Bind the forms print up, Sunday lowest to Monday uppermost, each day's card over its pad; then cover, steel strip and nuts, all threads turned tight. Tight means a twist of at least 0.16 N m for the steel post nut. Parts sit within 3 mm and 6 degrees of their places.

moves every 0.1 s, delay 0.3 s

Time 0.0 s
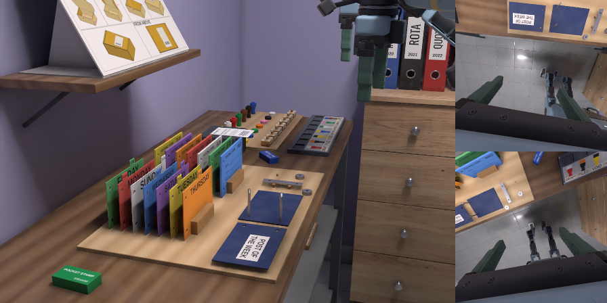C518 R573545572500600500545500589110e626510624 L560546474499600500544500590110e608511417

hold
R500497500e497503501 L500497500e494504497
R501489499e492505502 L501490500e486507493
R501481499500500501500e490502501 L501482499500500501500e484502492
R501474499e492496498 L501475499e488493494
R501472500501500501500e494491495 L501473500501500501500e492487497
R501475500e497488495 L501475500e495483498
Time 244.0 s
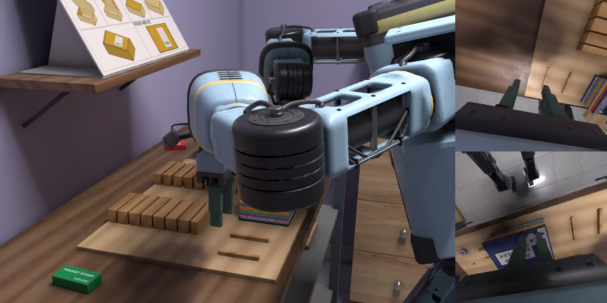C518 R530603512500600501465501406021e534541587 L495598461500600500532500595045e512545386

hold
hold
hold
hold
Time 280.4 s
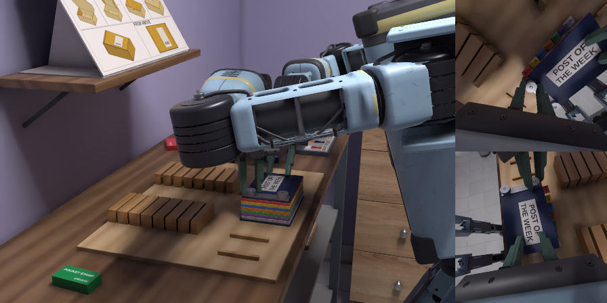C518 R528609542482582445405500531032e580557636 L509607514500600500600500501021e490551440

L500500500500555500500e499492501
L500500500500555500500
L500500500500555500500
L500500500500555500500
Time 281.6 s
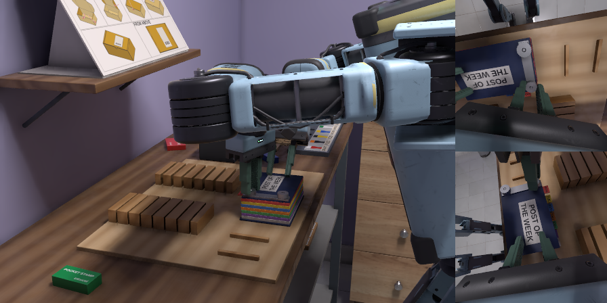C518 R528609542482582445405500531032e580557636 L509607514500600500422500438021e489543441

L500500500500528499500
hold
hold
hold
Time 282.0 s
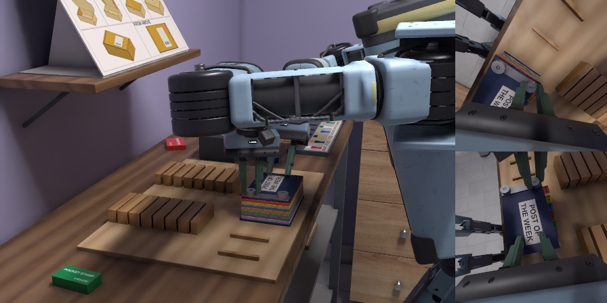C518 R528609542482582445405500531032e580557636 L509607514500600500400500503020e489542441

hold
hold
L500500500500500500512
hold
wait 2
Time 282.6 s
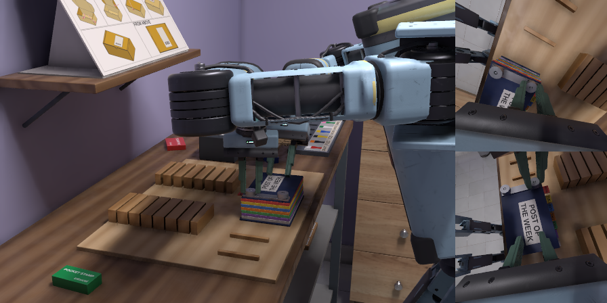C518 R528609542482582445405500531032e580557636 L509607514500600500400500506021e489542441

L500501500500488500500
L500501500500466500500e500500500
L500500500500451500500
L500499501500446500500
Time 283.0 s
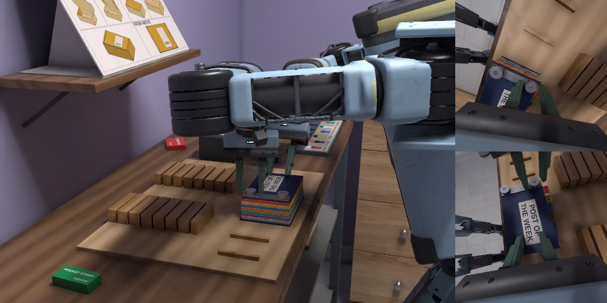C518 R528609542482582445405500531032e580557636 L509607514500600500400500504032e489543441

L500500500500446500500
L500501500500446500500e501504499
L500500500500446500500
L499500500500446500500
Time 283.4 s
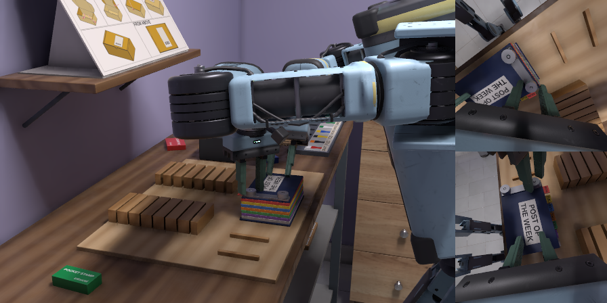C518 R528609542482582445405500531032e580557636 L510607515500600500423500436032e489544441

L499501500499445500500
L500500500499445500500e500504501
L501500501500446500500
L500500500500446500500
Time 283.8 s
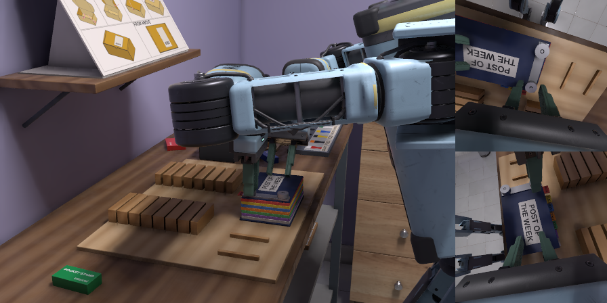C518 R528609542482582445405500531032e580557636 L509608514500600500494500400032e490547441

L499500500500446500500e501505499
L499500500500446500500
L500500500500446500500
L500500500500446500500e501506500
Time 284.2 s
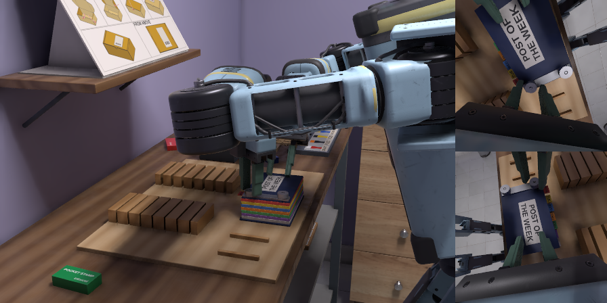C518 R528609542482582445405500531032e580557636 L510608514500600500570500428032e490549440

L500500500500445500500
L500500500500445500500
L500500500500446500500e501506500
L500500501500446499500
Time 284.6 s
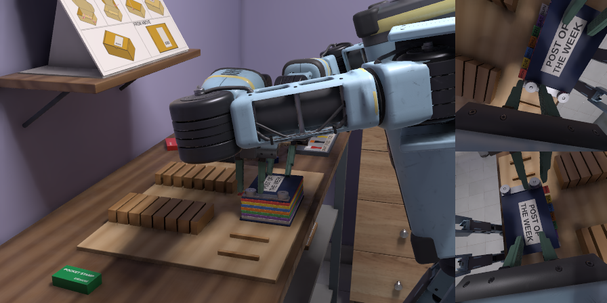C518 R528609542482582445405500531032e580557636 L509607514500600500600500503032e491552440

L500501500500448499500
L500500500500451500500e501505500
L500500500500464500500
L500500500500483500500
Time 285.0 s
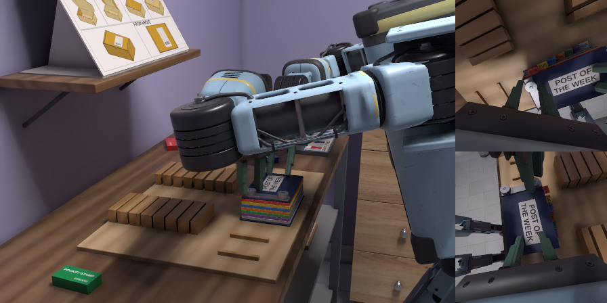C518 R528609542482582445405500531032e580557636 L510608514500600500566500575032e491556440

hold
hold
L500500500500501500480
hold
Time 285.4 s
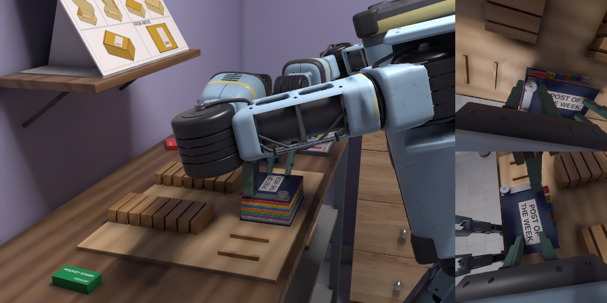C518 R528609542482582445405500531032e580557636 L510607514500600500528500596032e491556440

hold
hold
L499500501500512500500
L499500501500534500500
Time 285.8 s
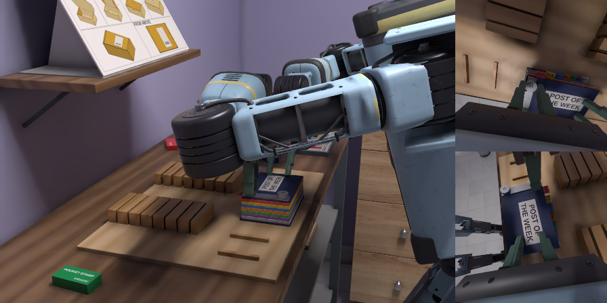C518 R528609542482582445405500531032e580557636 L510607514500600500529500596021e491556440

L499500500500550500500
L500500500500555500500
L500500501500555500500e498490501
L500501501500554500500
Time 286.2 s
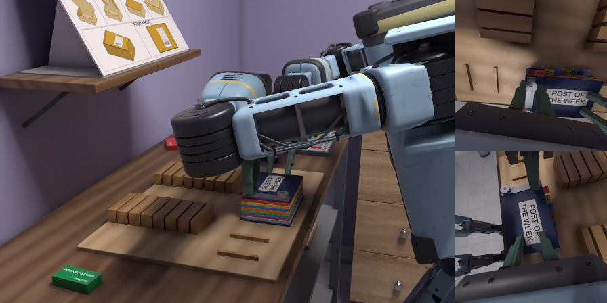C518 R528609542482582445405500531032e580557636 L510607514500600500559500581021e491555440

L500501501500555500500
L500501501501555500500
L500501501501555500500
L500501501500555500500e498491501
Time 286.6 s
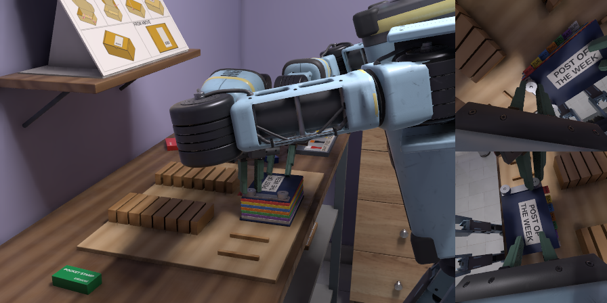C518 R528609542482582445405500531032e580557636 L509607514500600500599500512021e490551440

L500501501500555500500
L500501501501555500500
L501501500501555500500
L501501500500555500500
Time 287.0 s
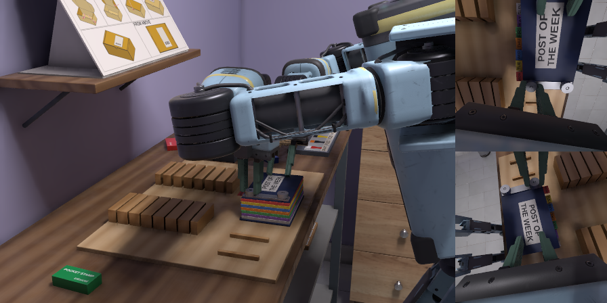C518 R528609542482582445405500531032e580557636 L509607514500600500575500434021e490548441

L501501500500555500500e499492501
L501501500500555500500
L501501500500555500500
L501501500500555499500
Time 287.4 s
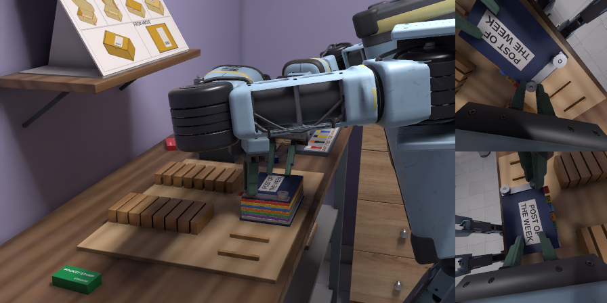C518 R528609542482582445405500531032e580557636 L509607514500600500503500400021e490546441

L501501500500555499500
L501501500500555500500e499493501
L501501499500553500500
L500501499500550500500
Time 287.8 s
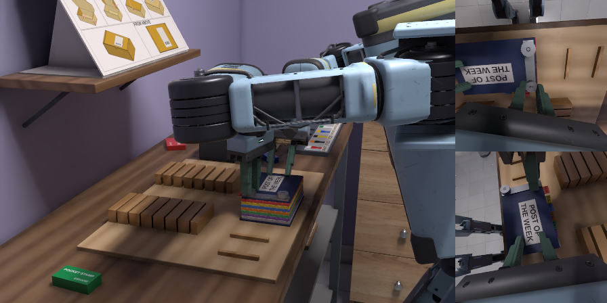C518 R528609542482582445405500531032e580557636 L509608515500600500422500438021e489544441

L500501499500537500500
L500501499500517500500
hold
hold
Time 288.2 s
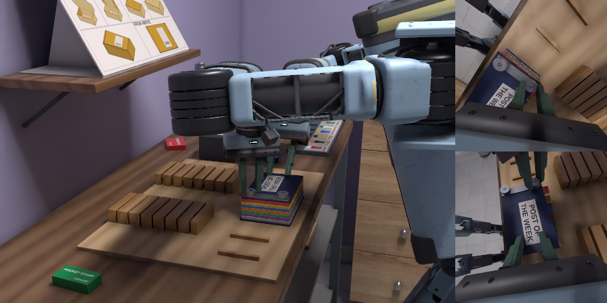C518 R528609542482582445405500531032e580557636 L509608515500600500400500499021e489542441

L500501499499501500511
hold
L500500500500500500500
hold
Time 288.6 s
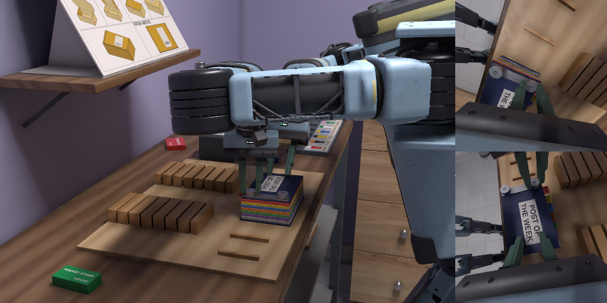C518 R528609542482582445405500531032e580557636 L509608515500600500400500507022e489542442

L499499500500499500504
L499496500500494500500
L501493500500489500500
L506492499500486500500
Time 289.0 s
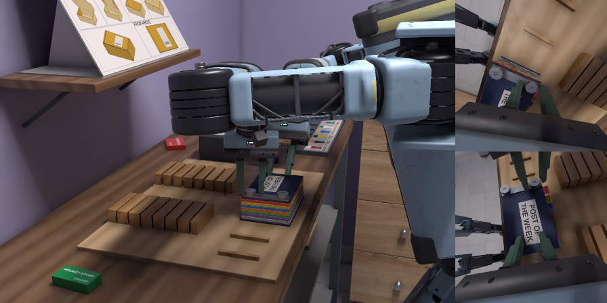C518 R528609542482582445405500531032e580557636 L510608514500600500400500507036e489542442

L512493496500483500500
L519496494500482500500
L525499492500482500500e500499501
L527500492500482500500
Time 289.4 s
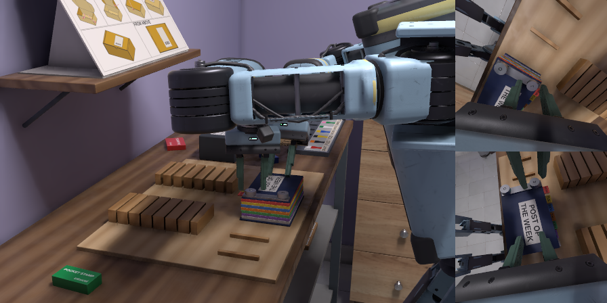C518 R528609542482582445405500531032e580557636 L511605514500600500401500490036e489541441

L525501492500481500500
L518503494500481500500
L510505497500482500500
L504506499500483499500
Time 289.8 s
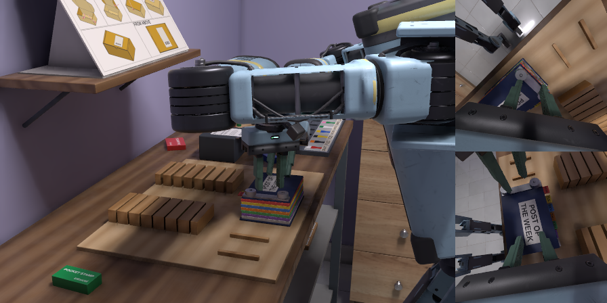C518 R528609542482582445405500531032e580557636 L522604510500600500407500463036e489542442

L502506500499485499500
L500504500500491500500
L500502500500493500500
L499500500500476500500
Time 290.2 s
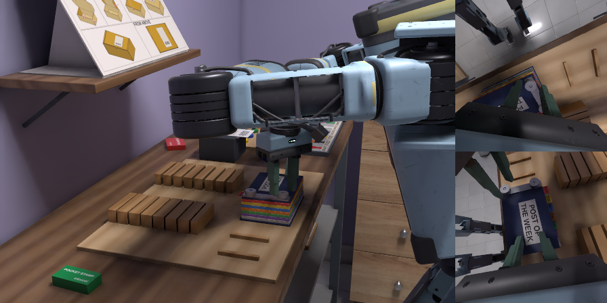C518 R528609542482582445405500531032e580557636 L526606509500600500421500439036e489544442

L499500501500456500500e500504500
L500500500500448500500
L500500500500446500500
L500500500500446500500
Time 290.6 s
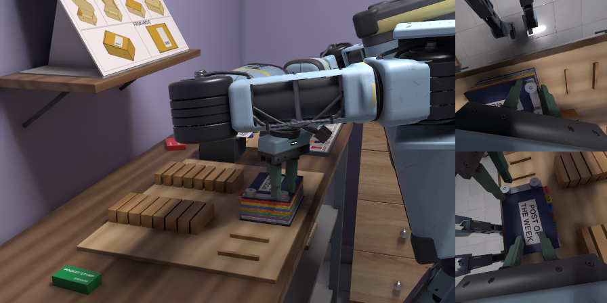C518 R528609542482582445405500531032e580557636 L526607509500600500442500418036e489546442

L500500500499446500500
L500500501500445500500e501506500
L500500501500445500500
L500500500500446499500
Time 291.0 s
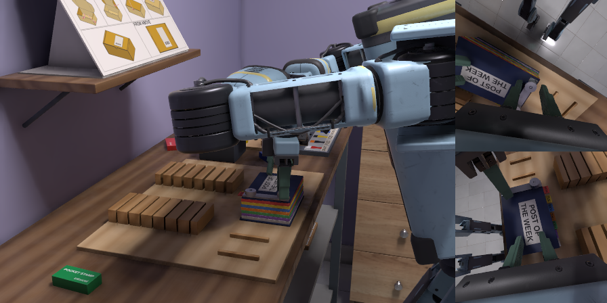C518 R528609542482582445405500531032e580557636 L526607509500600500520500402036e490550442

L500500500500446499500
L499501500500446500500
L500500500500446500500e502506500
L500500500499446500500
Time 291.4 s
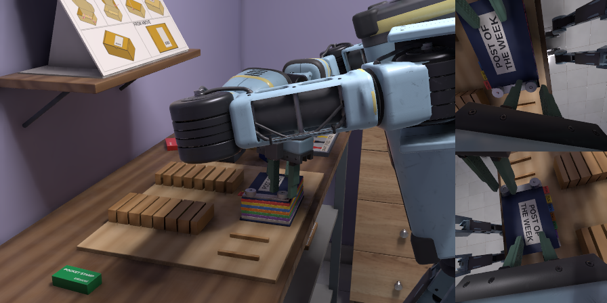C518 R528609542482582445405500531032e580557636 L526607509500600500586500449036e491554441

L500500500499446500500
L500500501500445500500
L500500500500445500500
L500500500500446500500e502509499
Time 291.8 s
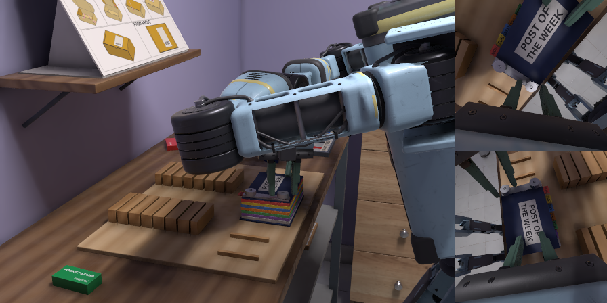C518 R528609542482582445405500531032e580557636 L526607509500600500596500528036e492557441

L500500500500446500500
L500500500500446500500
L499500500500446500500
L499500500500446500500e504509499
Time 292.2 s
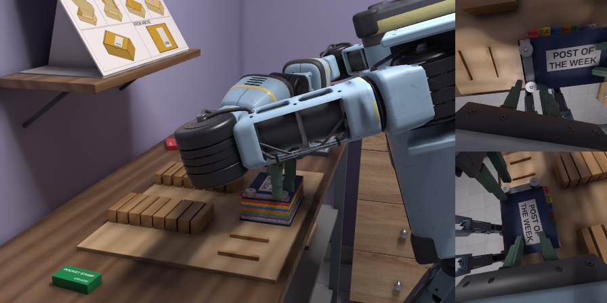C518 R528609542482582445405500531032e580557636 L526607509500600500534500594036e493562441

L500501500500448500500
L500500501500463500500
L500501501500479500500
L500500500500491500500
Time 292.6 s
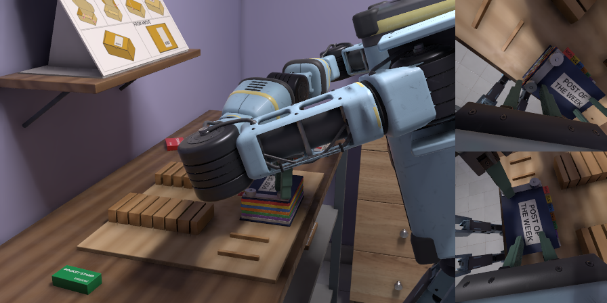C518 R528609542482582445405500531032e580557636 L526607509500600500464500593036e495566441

hold
hold
L500500500500500500476
hold
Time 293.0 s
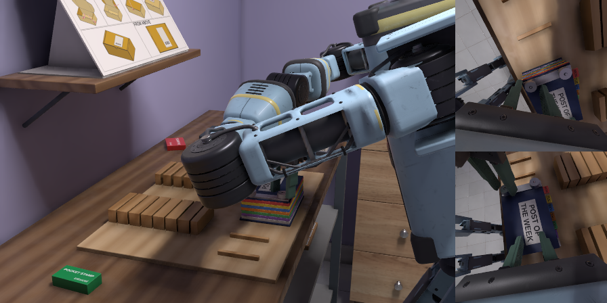C518 R528609542482582445405500531032e580557636 L526607509500600500439500579036e495568441

hold
hold
L499500500500504500500
L500500500500523500500e495489499
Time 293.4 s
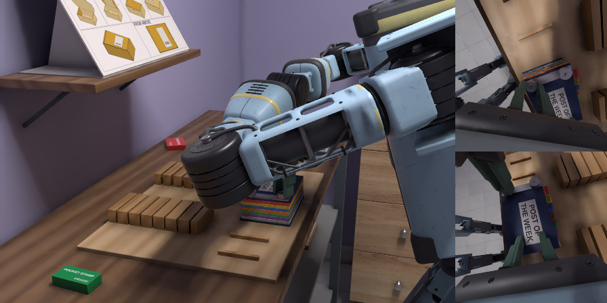C518 R528609542482582445405500531032e580557636 L526607509500600500439500579022e495568441

L500500500500544500500e490475499
L500500500500553500500
L500500500500554500500e495484500
L500501500500554500500
